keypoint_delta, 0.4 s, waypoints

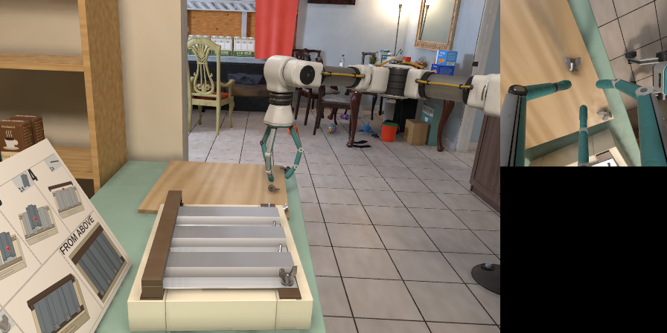R 89 403 1127, 0 100 -1, 57 -1 -82, 50, tips 0 -31 199, 27 16 200, -27 15 199. Base. Camera 483, 1 32 95, 100 -4 0

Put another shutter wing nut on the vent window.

R499510552499500502499501502t500500500i500500500m500500500
